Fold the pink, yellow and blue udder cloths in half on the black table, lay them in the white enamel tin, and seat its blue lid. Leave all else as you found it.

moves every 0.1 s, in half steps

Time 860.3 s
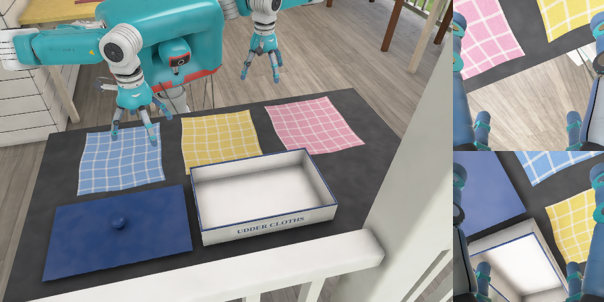C543 R441631410499600500585501553126t500427623i572500623m500572623r428500623e374587433 L523635487501600500415500447126t500573623i573500623m500427623r427500623e564594544

R499496502 L499498502
Li502500499r498500499
Li508500496r492500496
Li514500492r486500492
Li519500488r481500488
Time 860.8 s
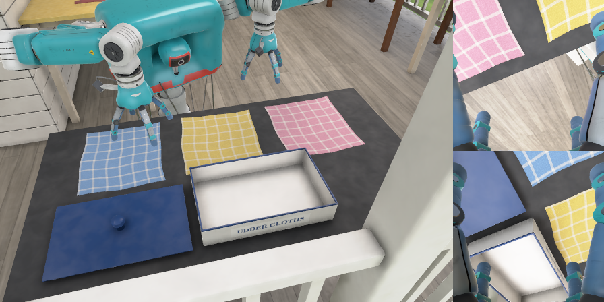C543 R441631410499600500585501553126t500427623i572500623m500572623r428500623e374587433 L523635487500600500415500447126t500573623i582500618m500427623r418500618e564594544

Li514500491r486500491
Li510500493r490500493
Li505500496r495500496
hold
hold
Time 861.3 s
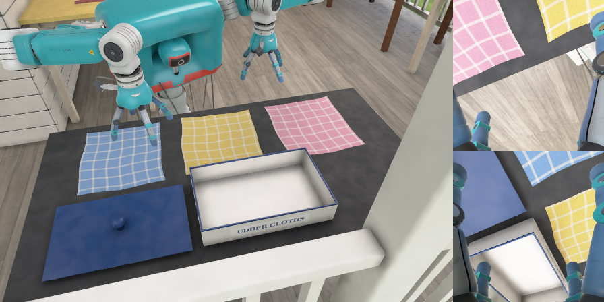C543 R441631410499600500585501553126t500427623i572500623m500572623r428500623e374587433 L523635487500600500415500447126t500573623i595500609m500427623r405500609e564594544

Ri502500499r498500499 Li501500499r499500499
Ri509500496r491500496
Ri512500494r488500494
Ri520500487r480500487
hold
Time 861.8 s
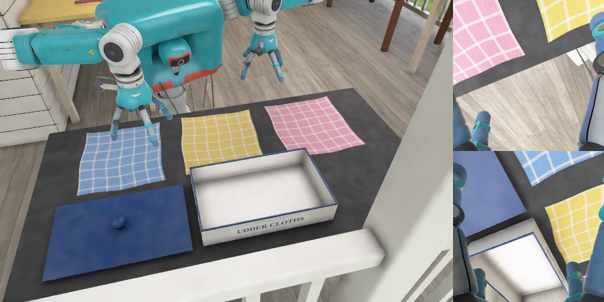C543 R441631410499600500585501553126t500427623i585500617m500572623r415500617e374587433 L523635487500600500415500447126t500573623i596500608m500427623r404500608e564594544

Ri511500492r489500492
hold
Ri502500498r498500498
Rt500501500m500499500 Lt500499500m500501500
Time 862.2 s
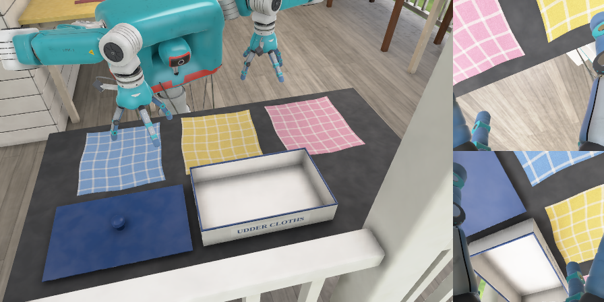C543 R441631410499600500585501553126t500427623i596500609m500572623r404500609e374587433 L523635487500600500415500447126t500573623i596500608m500427623r404500608e564594544

R501500506500508500500t500509500m500491500 L498498499500496500500t500491500m500509500
R505506513500520500500t500512500m500488500 L496502493500492500500t500488500m500512500
R509510520500528500500t500511500m500489500 L495506489500488500500t500489500m500511500
R510510526500534500500t500508499m500490499 L495508487500484500500t500492500m500511500
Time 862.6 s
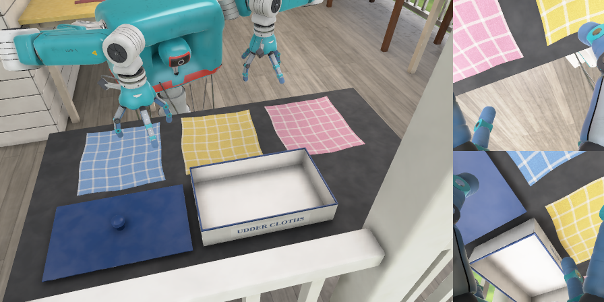C543 R442632412499600500591501542108t500439623i593500612m500561624r407500612e374588433 L522636485500600500418500442109t500561623i596500608m500439624r404500608e564594543

R511510528500536500500t500506500m500490500 L492508485500484500500t500494500m500511500
R511510528500538500500t500505500m500489500 L492508485500484498500t500495500m500511500
R510510526500538500500t500506500m500488500 L492508485500484498500t500495500m500511500
R510510526498536499500t500507500m500489500 L492508485498484500500t500494500m500511500
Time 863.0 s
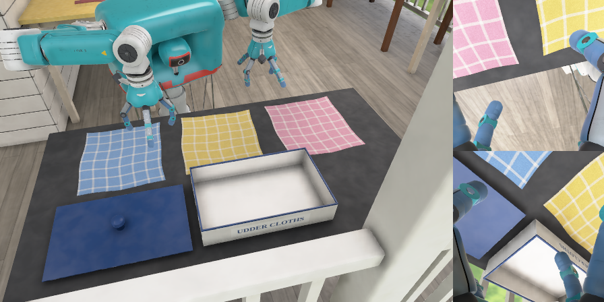C543 R445635418499600500599501514088t500447623i592500612m500548623r408500612e375588433 L521639482501600501426501433088t500554624i596500608m500452624r404500608e562595539

R512512526498536499500t500508500m500488500 L492508485498482500500t500492500m500511500
R510512526500538500500t500508500m500488500e507492502 L492510485500482500500t500492500m500512500
R510512526502538500500t500507500m500489500 L494508485500484500500t500492500m500511500
R511510528500538500500t500508500m500494500 L495508487500484500500t500493500m500506500
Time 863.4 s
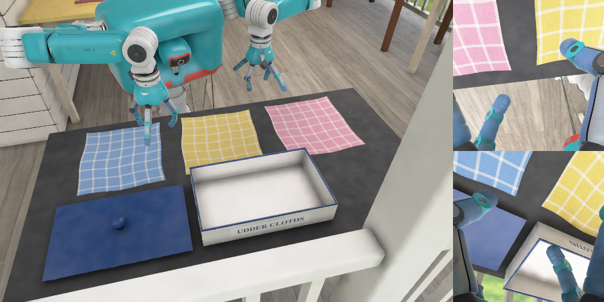C543 R448638423499600500599501487065t500456623i592500612m500535624r408500612e376586433 L520641478500600500435500424066t500544624i596500608m500465624r404500608e560596537

R511510528500538500500t500512500m500496500 L493508487500484500500t500488499m500504499
R510510526500536500500t500503500m500497499 L492508485500484500500t500496499m500503499
R510510526500536498500t500509498i503500498m500484495r497500498 L492508485500484500500t500491498i498500502m500516495r502500502
R512510526500538498500t500505500i504500497m500499500r496500497 L492508485498484500500t500496500i501500500m500501500r499500500
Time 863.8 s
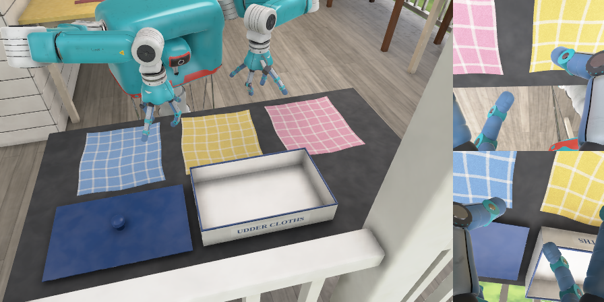C543 R450641429500600499592500460049t500465623i593500612m500527622r407500612e378586433 L519644475500600501445501416049t500535623i596500609m500472622r404500609e558597533

R510512526500538500500t500509498i502500498m500491497r498500498 L492508485498482500500
R510512526500536500500t500501501i502500498m500507502r498500498 L495510487500482500500t500494499i499500501m500505499r501500501
R510510526500536500500i502500498r498500498e513492503 L494510485500484500500t500499501i500500499m500497501r500500499
R510510526500538500500e514488505 L492508485500484500500t500500501i501500499r499500499
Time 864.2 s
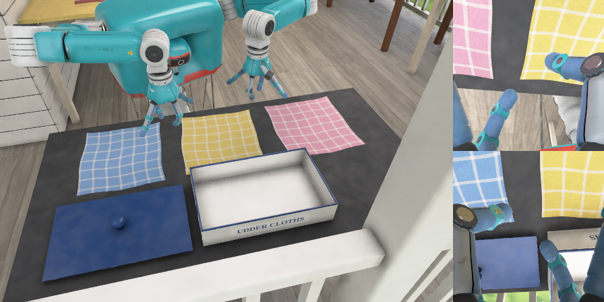C543 R453644434499600499577500436044t500470623i594500611m500527623r406500611e381585433 L517646471500600500457500410040t500529622i595500610m500475622r405500610e557598531

R513510528500538498500t500499500 L492508485500484500500t500502501
R510512526500538498500i503500497r497500497 L492508485500484498500i503500497r497500497
R510512526500538500500 L492508485500484498500i502500498r498500498
R510510526500536500500 L493508487500484500500i502500498m500499500r498500498
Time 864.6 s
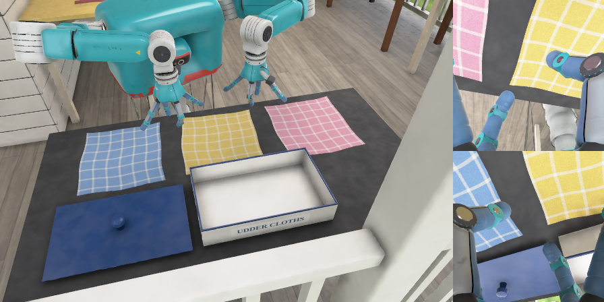C543 R456647439500600499555499417047t500469623i594500611m500530623r406500611e384584434 L516649468501600500468500405047t500531623i595500610m500470623r405500610e554599528

R511510528500536500500i502500498r498500498 L495508487500484500500
R510512526500538500500 L494508485498482500500
R512512526500538498500 L492508485498482500500
R512510526500538498500i502500498r498500498 L492508485500484500500
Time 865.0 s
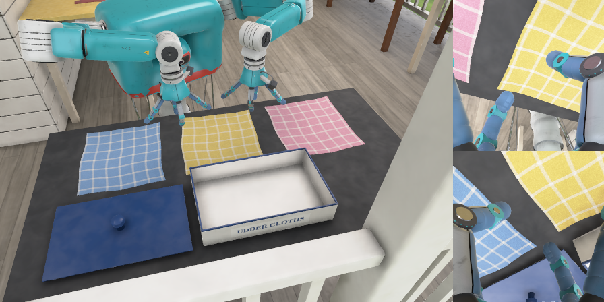C543 R458650445500600499530499405047t500469623i593500611m500530623r407500611e388584434 L515651464500600500481500402048t500531623i595500610m500470623r405500610e552600525

R510510526500536500500 L492508485500484500500
R510510526500536500500 L492508485500484500500
R510510524500534498500i502500498r498500498 L495508489500486500500
R507508521500528498500e514490507 L496506491500488500500
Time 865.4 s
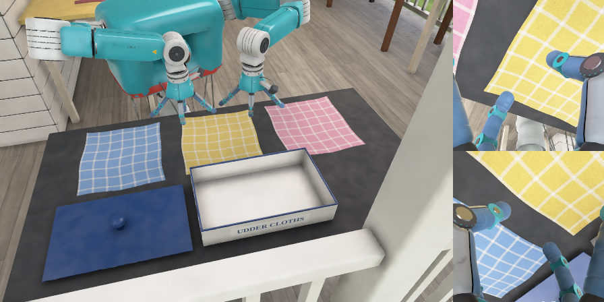C543 R461653450500600498504498400047t500469623i592500612m500530623r408500612e392583435 L514653461500600500492500400048t500531623i595500610m500469623r405500610e550601522

R503504514500518500500i502500498r498500498 L497502495500492500500
Ri504500496r496500496 L498498499
hold
hold
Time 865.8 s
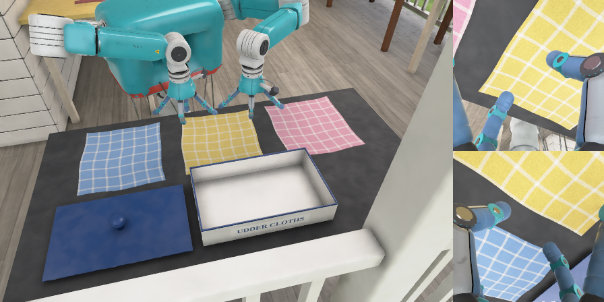C543 R461654452500600498496498400047t500469623i592500612m500530623r408500612e394582436 L513654460500600500496500400048t500531623i595500610m500469623r405500610e549602522

hold
hold
hold
R499494502 L499494502
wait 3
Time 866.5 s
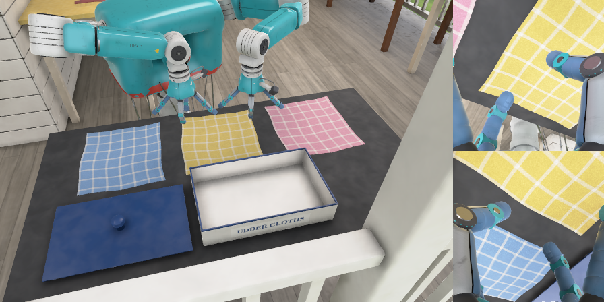C543 R461654452500600498496498400047t500469623i592500612m500530623r408500612e393582436 L513654460500600500496500400048t500531623i595500610m500469623r405500610e549601522

R498522500 L499520504
R498546499 L498546509
R498560499 L500562508
R498562499 L499562506
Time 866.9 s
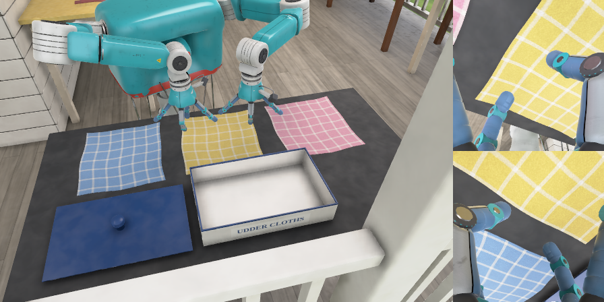C543 R461662451500600499496499400047t500469623i592500612m500530623r408500612e395586434 L513662461500600500496500400048t500531623i595500610m500469623r405500610e550606522

R498558499 L499558504498500499500
R498552500 L499552502
R500544500 L500544502
R498534500 L500534500
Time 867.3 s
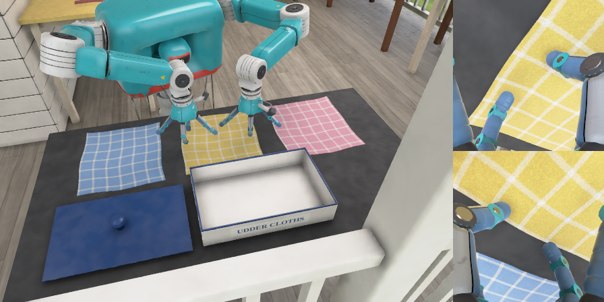C543 R461674451500600498496498400048t500469623i592500612m500530623r408500612e397593432 L513674461500600500496500400048t500531623i595500610m500469623r405500610e551612522

R499524502 L499524502
R499516502 L499516502
R500508502e504498501
R500500500 L500500500
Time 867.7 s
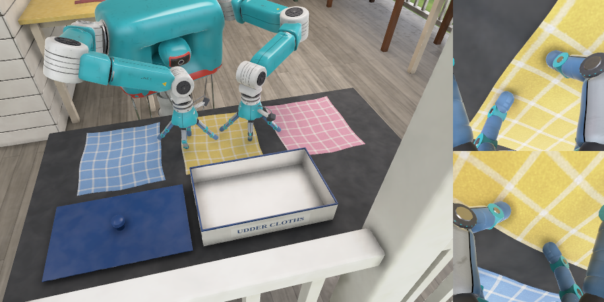C543 R461679451500600499496499400048t500469623i592500612m500530623r408500612e398595432 L513678461500600500496500400048t500531623i595500610m500469623r405500610e551614521

hold
hold
R500500500 L500500502
R500504502 L500502502500500500500
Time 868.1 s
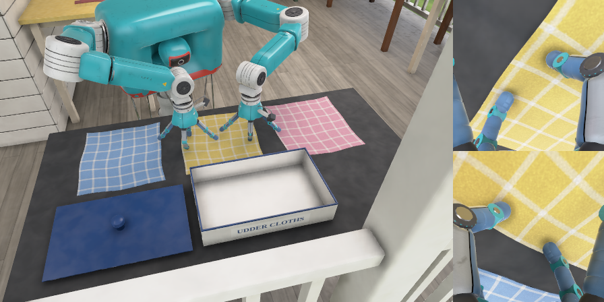C543 R461679451500600498496498400048t500469623i592500612m500530623r408500612e398594432 L513678461500600500496500400048t500531623i595500610m500469623r405500610e551614521

R499504502
hold
Lm500500501
hold
hold
R500502500
R500504500
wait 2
Lt500485501
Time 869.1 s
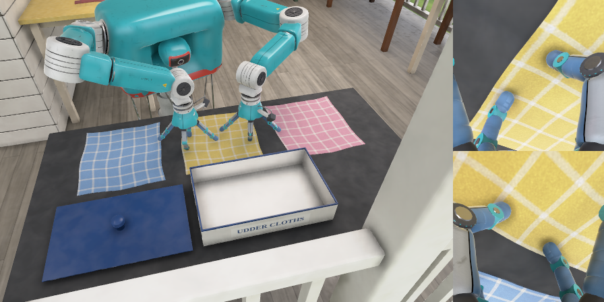C543 R461680451500600499496499400047t500469623i592500612m500530623r408500612e399595432 L513678462500600500496500400048t500531623i595500610m500470623r405500610e551614521

hold
Rm500501500 Lt500483499
L499506506t500479495
Rt500500501 Lt500479493
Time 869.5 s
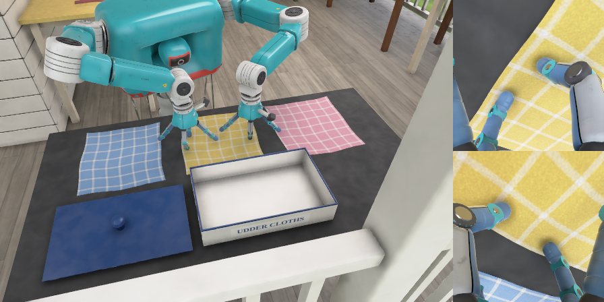C543 R461680451500600499496499400048t500469623i592500612m500530623r408500612e399595432 L513678461500600499496499400033t500516625i595500610m500470624r405500610e551614521

hold
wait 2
Lt500499500
Rm500501501
hold
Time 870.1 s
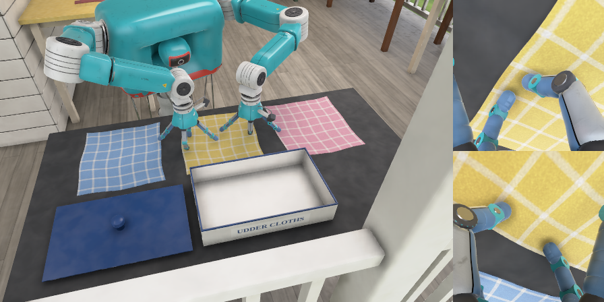C543 R461680451500600499496499400047t500470623i592500612m500531623r408500612e399595432 L513678461500600500496500400016t500501619i595500610m500472623r405500610e551614521

hold
Rt500515501
hold
R500506498t500517499
Rt500521495
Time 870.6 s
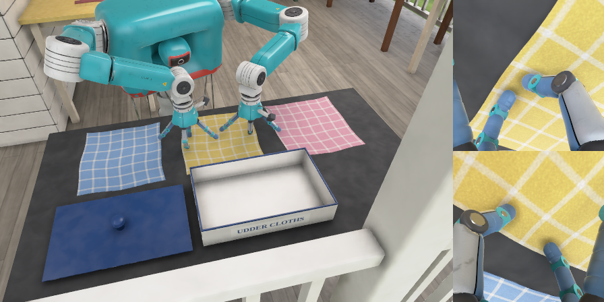C543 R461679452500600500497500400043t500476626i592500612m500531624r408500612e398595432 L513678462501600500496500400015t500501619i595500610m500472623r405500610e551614521

Rt500523494
Rt500519494
hold
hold
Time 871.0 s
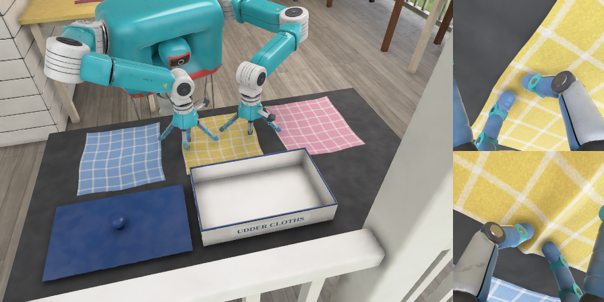C543 R461680451500600499496499400017t500498620i592500612m500529623r408500612e399595432 L513678461500600500496500400016t500501619i595500610m500472623r405500610e551614521

Rt500501499
hold
Li502500498r498500498
hold
Rt500497504m500497501 Lt500503504i501500499m500503501r499500499
R498500500t500498504m500496501 L500500500t500502504m500504501
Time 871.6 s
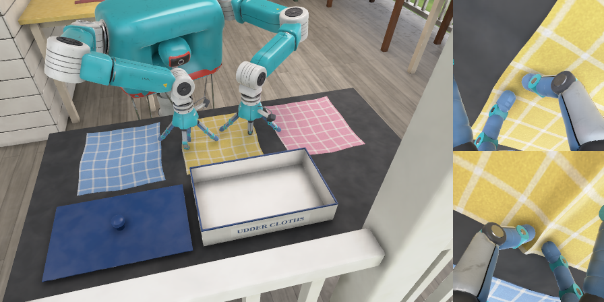C543 R461680451500600498496498400017t500498621i592500612m500528623r408500612e399595432 L513678461500600500496500400016t500502620i595500610m500472623r405500610e551614521

R498498500t500500502 L500498500t500500503
Rt500503501m500494500 L500498500t500496501m500505500
Rt500504500m500493499 Lt500496500m500506500
Rm500493499 Lm500507499
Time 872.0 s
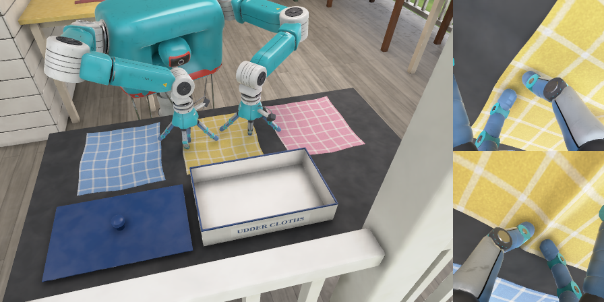C543 R461680451500600498496498400012t500499624i592500612m500524624r408500612e399595432 L513678462500600500496500400013t500500624i594500610m500474624r406500610e551614521

R498500500m500494499 Lm500504499
Rt500501499m500494499 Lt500494497i501500499m500509497r499500499
Rm500494499 Lt500490493i499500501m500516493r501500501
Rm500493499 Lt500487491i496500503m500520490r504500503
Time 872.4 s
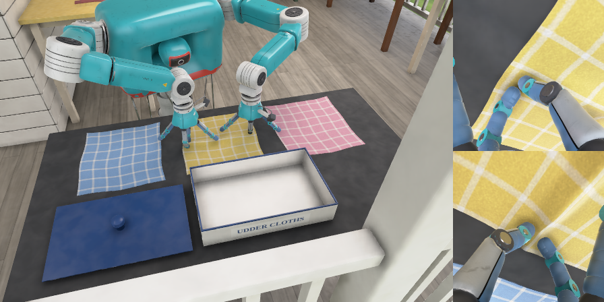C543 R461679451500600498496498400010t500499624i592500612m500522624r408500612e399595432 L513679461500600500496500400000t500494620i594500611m500482621r406500611e551614521

Rm500497499 Lt500491494i494500505m500515493r506500505
Rt500507496i503500497m500490496r497500497 Li494500504m500513494r506500504
Rt500512492i501500500m500482491r499500500 Lt500506504i506500495m500499503r494500495
Rt500515491i497500502m500478489r503500502 Lt500510504m500500503
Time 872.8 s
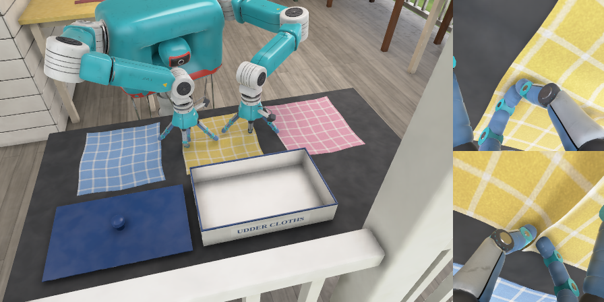C543 R461680451500600498496498400001t500503621i592500612m500518622r408500612e399595432 L513679461500600500496500400000t500494620i589500614m500484621r411500614e551614521

Rt500511493i496500503r504500503 Lt500506503i507500494m500501502r493500494
Ri495500504m500483491r505500504 Lt500501501m500503501
Ri494500504r506500504 Lt500499500m500505500
R499498502 L498496500m500505500
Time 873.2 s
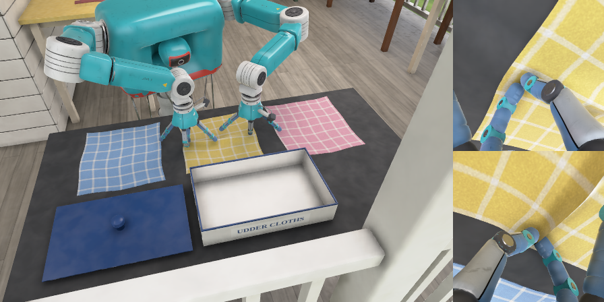C543 R461680451500600498496498400000t500504621i588500616m500517622r413500616e399595432 L513678462500600500496500400001t500499623i596500609m500485624r404500609e551614521

R499490502 L498490500m500506500
R497480505i495500503r504500502 L500480500500498500500m500506499
R497468511500498500500i495500503r505500503 L500468498m500507499
R498460517500496500500i495500503r505500503 L499460496500496500500m500507499
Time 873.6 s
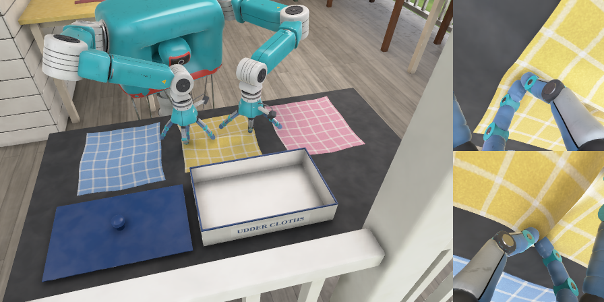C543 R461676452500600498497498400000t500504621i582500619m500517622r418500619e398593433 L513675461500600500497500400000t500500624i596500608m500489624r404500608e551612521

R496458517500496500500r504500502 L501458496500496500500m500507499
R496460517502496500500r502500501 L501458496500496500500t500501499
R497472513 L501472498t500500498m500506497
Rr501500500 L500488500500498500500i499500501m500506496r501500501
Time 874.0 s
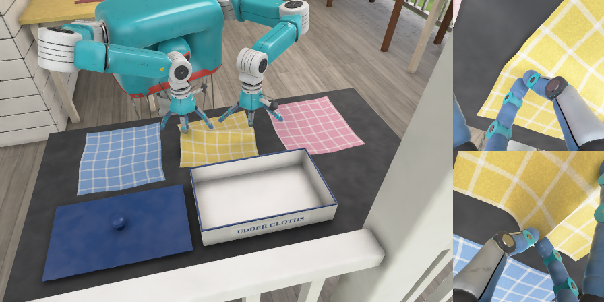C543 R460669455500600499499499400000t500504621i579500621m500517622r422500621e396589433 L513667460500600500499500400000t500503624i596500608m500492625r404500608e550608521

Lt500497497i497500503m500507496r503500503
R500498500r502500500 Lt500496497i495500504r505500504
Rr502500501 Lt500496498i495500504r505500504
Li497500502r503500502
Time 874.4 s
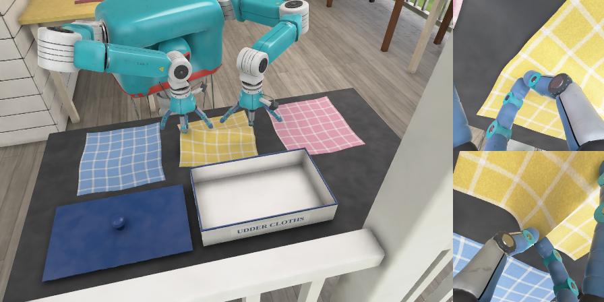C543 R460669455500600499499499400000t500504621i579500621m500517622r424500621e396589433 L513667460500600500500500400000t500503623i592500612m500493624r408500612e550608521

R500504498 L499496502t500504500i501500500m500499499r499500500
R501510496 L499496502500502500500t500517501i504500497m500486500r496500497
R501512496498502500500 L499494504t500528502i505500496m500477500r495500496
R501512496 L499492504500502500500t500522500m500479500
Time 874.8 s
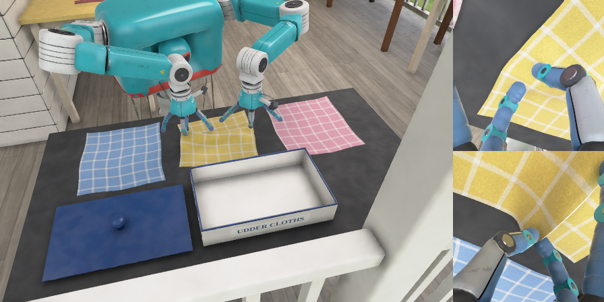C543 R460671454500600499499499400000t500504621i579500621m500517622r425500622e397590433 L513667460500600500499500400022t500519625i595500610m500483623r405500610e550608521

R501512494500502500500 L499492504m500486500
R501512494 L499492502500502500500
R501512494500502498500 L499494502
R501512496 L499494504500502500500
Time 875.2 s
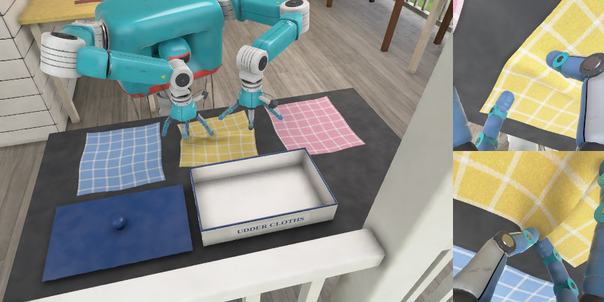C543 R461674453500600499498499400000t500504621i579500621m500517622r425500622e397592433 L513666461500600500498500400047t500531624i596500609m500470623r404500609e550608522

R501510496500502500500 L499492504
R501510494498502500500 L499492502498502500500
R499510494498502500500 L499494502
R499508496 L497496505500502500500
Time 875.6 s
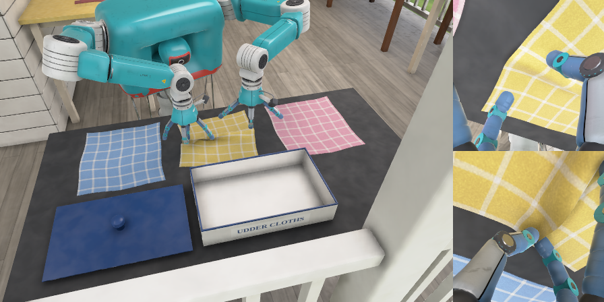C543 R461677451500600498496498400000t500504621i579500621m500517622r425500622e398594432 L513665461500600499496499400048t500531624i596500609m500469623r404500609e551607522

hold
L499496502
hold
hold
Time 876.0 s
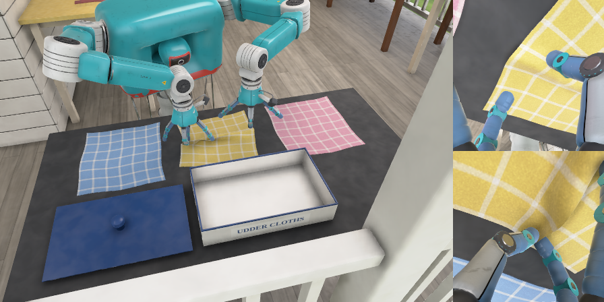C543 R461677451500600498496498400000t500504621i579500621m500517622r425500622e398594432 L513665461500600500496500400048t500531623i596500609m500469623r404500609e551607522

L494512501
L490528502
L490538502
L493538504
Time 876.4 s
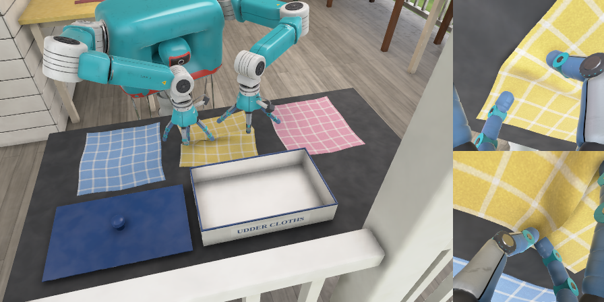C543 R461677451500600498496498400000t500504621i579500621m500517622r425500622e398594432 L512671462500600500496500400048t500531623i596500609m500469623r404500609e550610521

L495534503
L497528503
L498520500
L498516500
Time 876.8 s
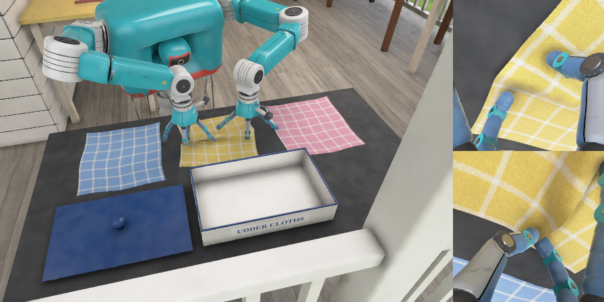C543 R461677451500600498496498400000t500504621i579500621m500517622r425500622e398594432 L511677462500600500496500400048t500531624i596500609m500469623r404500609e550614521

L500510502
L500508502
hold
hold
hold
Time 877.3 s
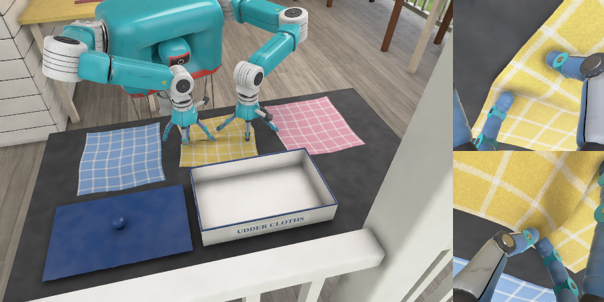C543 R461677451500600498496498400000t500504621i579500621m500517622r425500622e398594432 L511678462500600500496500400048t500531623i596500609m500469623r404500609e550615521

Lt500485501
hold
Lt500483499
Lt500479495
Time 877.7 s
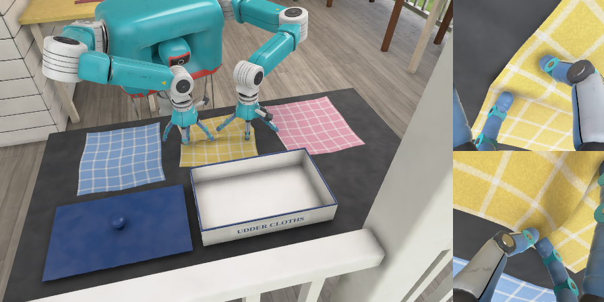C543 R461678451500600498496498400000t500504621i579500621m500517622r425500622e398594432 L511678461500600498496498400038t500521626i596500609m500469623r404500609e550614521

Lt500478493
hold
hold
Lt500497499
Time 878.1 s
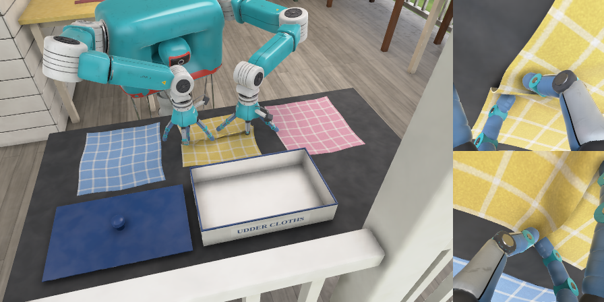C543 R461677451500600498496498400000t500504621i579500621m500517622r425500622e398594432 L511679462500600500496500400017t500502620i596500609m500472622r404500609e550615521

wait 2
L500500502t500502504m500503501
L500498502
Lt500499502m500503501
L500498502t500496500m500504500
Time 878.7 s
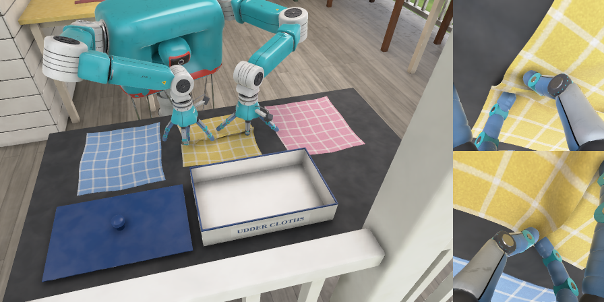C543 R461677451500600498496498400000t500504621i579500621m500517622r425500622e398594432 L511678462500600500496500400017t500503623i596500609m500472623r404500609e550615521

Lt500496500m500505500
Lm500506500
Lt500499499
Lt500495498m500506498
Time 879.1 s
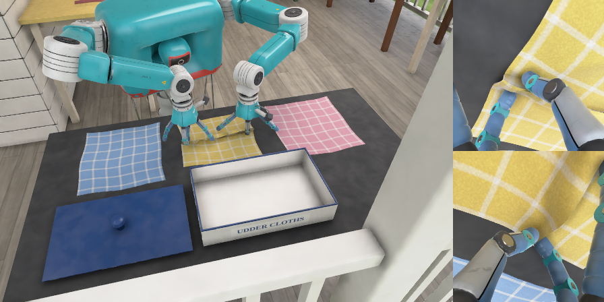C543 R461677451500600498496498400000t500504621i579500621m500517622r425500622e398594432 L511678462500600500496500400014t500501624i596500609m500473624r404500609e550614521

Lt500490494i498500502m500514494r502500502
Lt500486491i495500504m500521491r505500504
Lt500487491i494500505m500520491r506500505
Lt500490493i495500504r505500504
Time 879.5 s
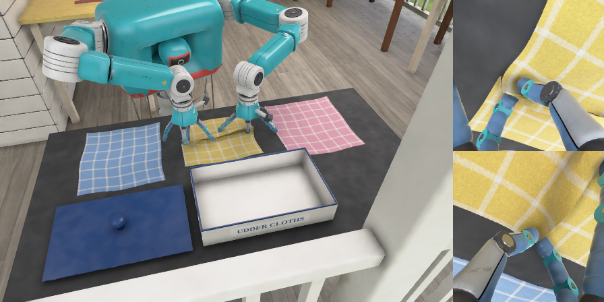C543 R461677451500600498496498400000t500504621i579500621m500517622r425500622e398594432 L511678462500600500496500400001t500494620i591500613m500479622r409500613e550615521

Li495500504r505500504
Li495500504r505500504
Li494500504r506500504
Li497500502r503500502
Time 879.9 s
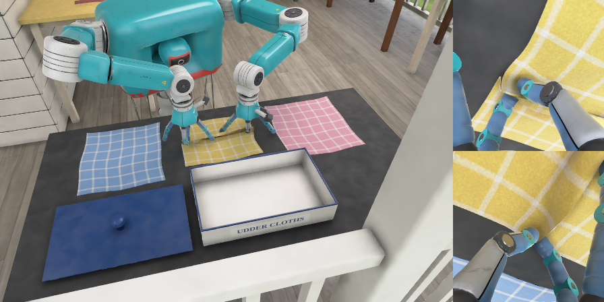C543 R461677451500600498496498400000t500504621i579500621m500517622r425500622e398594432 L511678462500600500496500400001t500494620i585500618m500479622r415500618e550615521

hold
R499494502 L500490500i498500501r502500501
R499490506 L500478500
R498478511500498500500e499484504 L499468496500498500500i497500501r503500501
R496468515500496500500e498478507 L500462492500496500500i497500502r503500502
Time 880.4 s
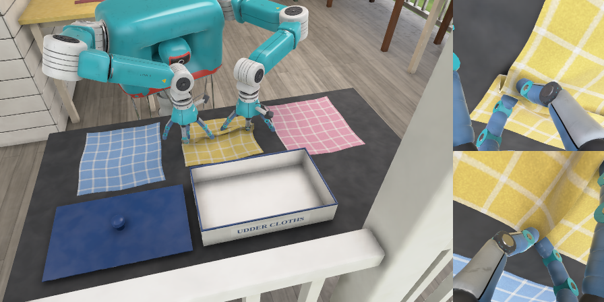C543 R461675452500600498497498400000t500504621i579500621m500517622r425500622e398593433 L511675461500600500496500400000t500493619i582500619m500480622r418500619e550613521

R494462518500496500500e493476506 L502456489500494500500i496500502r504500502e493472496
R496462517502496500500 L502456489
R497474513502496500500 L501472494i498500501r502500501
L498490500i498500501r502500501
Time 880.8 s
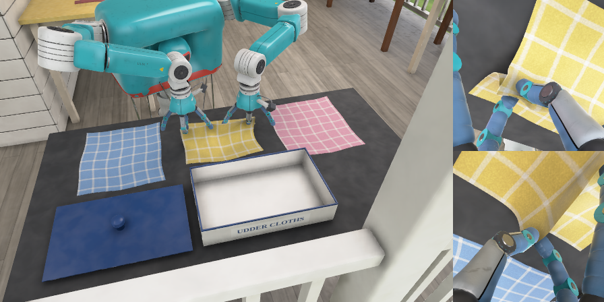C543 R460669455500600499500499400000t500504621i579500621m500517622r425500622e396589434 L512667459500600500499500400000t500493619i578500621m500480622r421500621e549608520

hold
hold
hold
R495474524500496500500 L497472523500494500500
R491448547500492500500 L495448547500490500500
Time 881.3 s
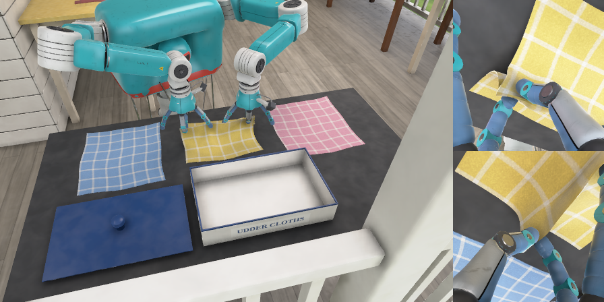C543 R460667457500600499501499400000t500504621i579500621m500517622r425500622e396588434 L511666461500600500501500400000t500493619i577500621m500480622r422500621e550607521

R488430562500490500500 L492430562498490499500
R487428567500490500500 L491428564500490500500
R487432565 L491428564500492500500
R486438563500496502500e504456524 L492436562500494500500
